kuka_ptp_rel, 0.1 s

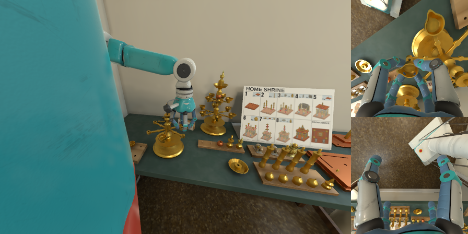R joints 64 47 -70 137 75 -94 6, 276 -151 251, 0 0 -100, -8 100 0, 126, tips 0 -73 123, 72 0 123, 0 72 123, -72 0 123. L joints 22 76 -40 115 71 -79 16, 348 410 164, 0 0 -100, -91 42 0, 27, tips 0 20 123, 20 0 123, 0 -20 123, -20 0 123. Torso joints 559. Base. Head 60 28. Camera 121 79 421, 44 76 -47, 87 -50 0

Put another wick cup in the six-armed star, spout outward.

L: PTP_REL {A1 -0.15, A2 -0.60, A3 -0.38, A4 -0.40, A5 -0.68, A6 0.26, A7 0.03}
L: GRIP(12.0)
